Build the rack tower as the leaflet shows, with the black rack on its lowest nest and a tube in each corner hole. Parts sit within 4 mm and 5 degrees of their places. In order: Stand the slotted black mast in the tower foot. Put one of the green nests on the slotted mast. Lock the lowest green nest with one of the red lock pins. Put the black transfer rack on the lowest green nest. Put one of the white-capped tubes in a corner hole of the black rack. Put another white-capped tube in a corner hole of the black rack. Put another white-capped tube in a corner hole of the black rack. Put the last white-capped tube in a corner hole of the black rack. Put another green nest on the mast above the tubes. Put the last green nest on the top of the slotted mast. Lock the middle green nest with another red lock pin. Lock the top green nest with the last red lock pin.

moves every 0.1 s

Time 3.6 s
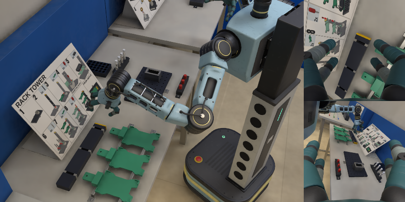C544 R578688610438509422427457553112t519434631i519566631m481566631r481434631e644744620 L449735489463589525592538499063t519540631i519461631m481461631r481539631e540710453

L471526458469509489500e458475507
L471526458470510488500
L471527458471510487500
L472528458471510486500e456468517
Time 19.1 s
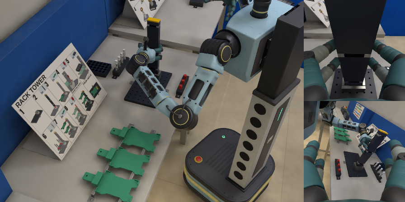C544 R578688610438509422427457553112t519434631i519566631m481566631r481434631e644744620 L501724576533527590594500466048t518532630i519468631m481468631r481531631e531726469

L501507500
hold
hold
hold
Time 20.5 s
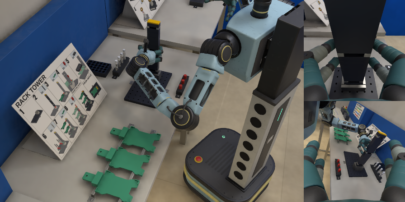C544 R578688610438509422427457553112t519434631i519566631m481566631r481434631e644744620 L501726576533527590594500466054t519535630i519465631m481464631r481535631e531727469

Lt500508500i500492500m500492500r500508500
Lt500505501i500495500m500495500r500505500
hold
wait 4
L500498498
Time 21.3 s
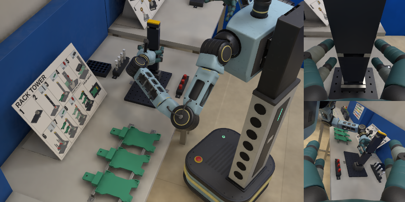C544 R578688610438509422427457553112t519434631i519566631m481566631r481434631e644744620 L501726577533527590594499466066t519541631i519459631m481459631r481541631e531727469

L499496494
L497493487499500500500
L495492478497499499500
L494493467493496497500t500510500i500490500m500491500r500510500
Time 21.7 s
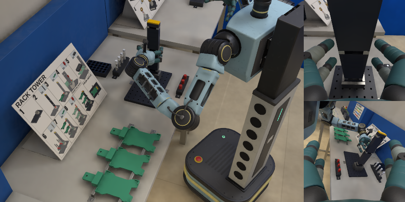C544 R578688610438509422427457553112t519434631i519566631m481566631r481434631e644744620 L500724573533528590594499466066t519541631i519459631m481459631r481541631e532726468

L494498457487493494500t500511500i500489500m500489500r500511500
L494504450482489492500r500510500
L495510446478486490500
L496513444475484489500
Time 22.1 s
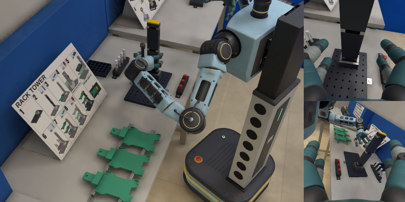C544 R578688610438509422427457553112t519434631i519566631m481566631r481434631e644744620 L498725558526540588597487478086t519551631i519449631m481449631r481551631e539722461

L497515443474482489500
L497515443474481489500
L496516443475479490500e528492488
L496516443476478491500e528496492
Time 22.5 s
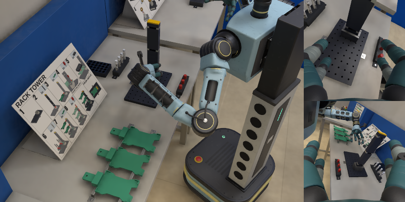C544 R578688610438509422427457553112t519434631i519566631m481566631r481434631e644744620 L496730540515561578596473503087t519552631i519448631m481448631r481552631e548717455

L496516442476477492500e528505499
L496516442477476493500e527503500
L497516442478475493500e526504501
L497517442478474494500e525505503
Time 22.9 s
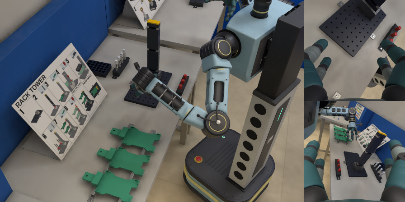C544 R578688610438509422427457553112t519434631i519566631m481566631r481434631e644744620 L494736521502578563589470535087t519552631i519448631m481448631r481552631e557718454

L497517443479473495500e525503502
L496516443480472497500
L496516443481471498500
L496516442481471500500e524503505
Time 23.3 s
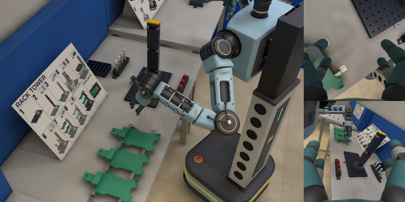C544 R578688610438509422427457553112t519434631i519566631m481566631r481434631e644744620 L492741505491588546575476561087t519552631i519448631m481448631r481552631e566719455

L496517442482470501500e523506508
L497518445483471502500
L497518449485473503500
L498518458488478503500e517508510
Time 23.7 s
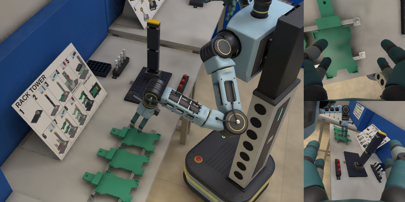C544 R578688610438509422427457553112t519434631i519566631m481566631r481434631e644744620 L490747485477595522548491587087t519552631i519448631m481448631r481552631e573720457

L499515470491484502500e511512512
L500512482494490501500e506513512
L500508491
L500504496
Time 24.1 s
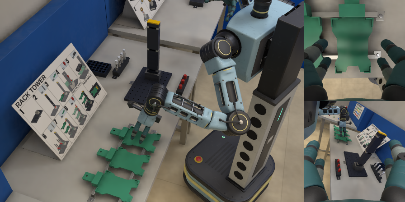C544 R578688610438509422427457553112t519434631i519566631m481566631r481434631e644744620 L490752477473596511536499593087t519552631i519448631m481448631r481552631e576724460

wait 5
L500500500
hold
hold
L499505501500499501500
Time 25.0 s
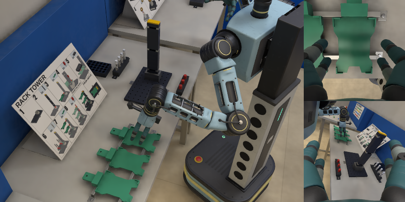C544 R578688610438509422427457553112t519434631i519566631m481566631r481434631e644744620 L489752476473596510535500594087t519552631i519448631m481448631r481552631e576724461

L498511501
L497520502
L496527502
L496530502
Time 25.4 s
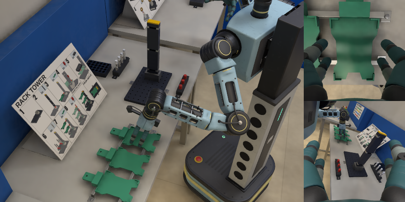C544 R578688610438509422427457553112t519434631i519566631m481566631r481434631e644744620 L488759477473596510534500594087t519552631i519448631m481448631r481552631e576725462

L497529502
L498523501
L500516500
hold
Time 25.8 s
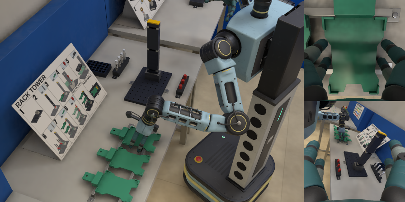C544 R578688610438509422427457553112t519434631i519566631m481566631r481434631e644744620 L487766477473596510534500594087t519552631i519448631m481448631r481552631e577727464

hold
hold
L500500500t500495500i500506500m500506500r500495500
Lt500489500i500511500m500512500r500489500
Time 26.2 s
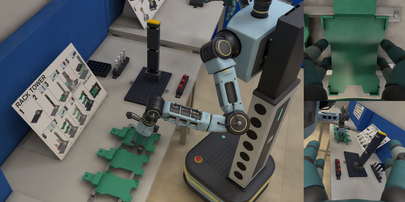C544 R578688610438509422427457553112t519434631i519566631m481566631r481434631e644744620 L487767477472596510534500594082t519549631i519451631m481451631r481550631e577727464

Lt500499500i500502500m500502500r500499500
Lt500493500i500512500m500512500r500488500
Lt500484499i500525498m500524498r500476498
Lt500474497i500539493m500538493r500462493
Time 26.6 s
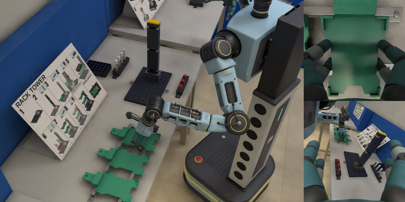C544 R578688610438509422427457553112t519434631i519566631m481566631r481434631e644744620 L487767477472596510534500594073t519544631i519456631m481458631r481542631e577727464

Lt500475497i500539492r500464493
Lr500466493
Lt500478497i500536493m500533493r500468494
Lt500479498i500535494m500532494r500470495
Lt500480498i500533494m500530494r500471495
Lt500481498i500532495m500529495r500473496
Li500531495m500528495
L501497500t500482499i500530496m500527496r500474497
L501493501r500475497
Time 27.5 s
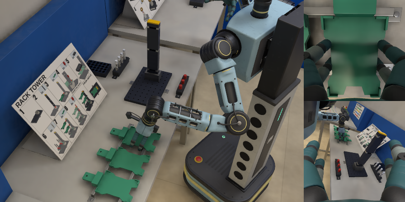C544 R578688610438509422427457553112t519434631i519566631m481566631r481434631e644744620 L487767477472596510534500594072t519544631i519456631m481458631r481541631e577727464

L501487504500502500500m500526496
L500483509499506500500
L500483516498512499500
L500486524498518498500
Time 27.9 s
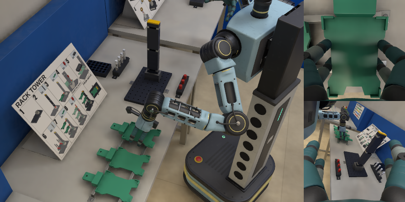C544 R578688610438509422427457553112t519434631i519566631m481566631r481434631e644744620 L487762479473596511539501592072t519544631i519456631m481458631r481541631e576726463

L500491529498522497500
L499493532498524497500e478492488
L499495534498526497500
L499495534499526498500
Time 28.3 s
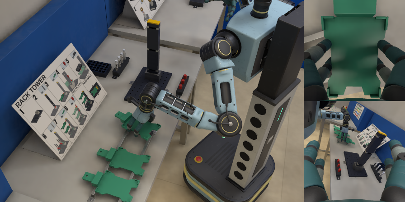C544 R578688610438509422427457553112t519434631i519566631m481566631r481434631e644744620 L487760491480597514564502577072t519544631i519456631m481458631r481541631e569724459

L500495534499526498500
L500495534500526498500
L500495534500526498500
L500495534501526499500
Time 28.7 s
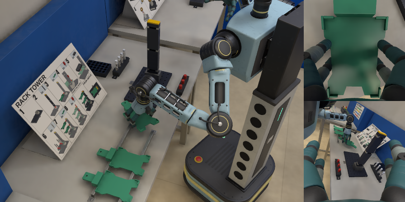C544 R578688610438509422427457553112t519434631i519566631m481566631r481434631e644744620 L487759500487598518581501558072t519544631i519456631m481458631r481541631e560722457

L500495534501526499500
L500495534501526499500
L500495534502526499500
L499495534503526500500
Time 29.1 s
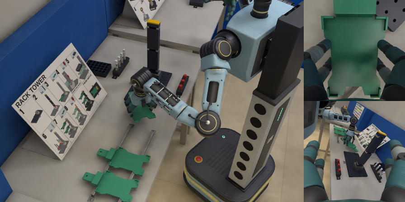C544 R578688610438509422427457553112t519434631i519566631m481566631r481434631e644744620 L487758513495598522596499529072t519544631i519456631m481458631r481541631e551721457

L499495534503526500500
L500495534503526500500e468491503
L500495534504525500500e468490504
L500495534504525501500
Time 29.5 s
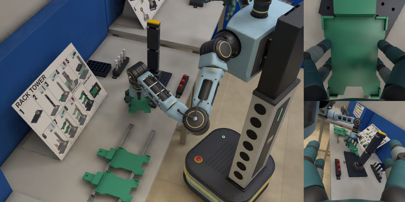C544 R578688610438509422427457553112t519434631i519566631m481566631r481434631e644744620 L486756524502597525600498500072t519544631i519456631m481458631r481541631e540718458

L500495535505525501500
L500495535505525501500
L501496534505522501500
L503497532505517501500
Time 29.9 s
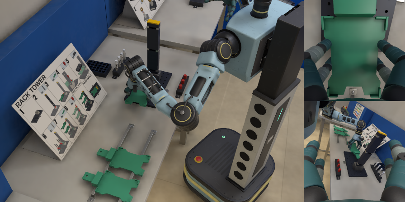C544 R578688610438509422427457553112t519434631i519566631m481566631r481434631e644744620 L486755535508596528596500473072t519544631i519456631m481458631r481541631e530715460

L505498528504512500500
L506499522
L505499515
hold
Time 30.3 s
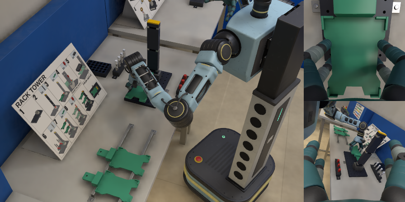C544 R578688610438509422427457553112t519434631i519566631m481566631r481434631e644744620 L488755542510595529594500466072t519544631i519456631m481458631r481541631e524713463

hold
hold
hold
L503499501
L505499503501500500500
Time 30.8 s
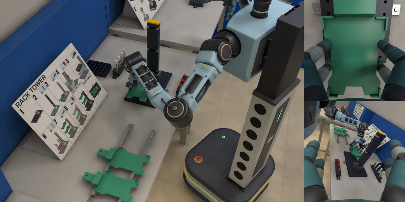C544 R578688610438509422427457553112t519434631i519566631m481566631r481434631e644744620 L488755543510595530594500466072t519544631i519456631m481458631r481541631e524713463

L506499506
L507498509
L508498513501500500500
L508498517
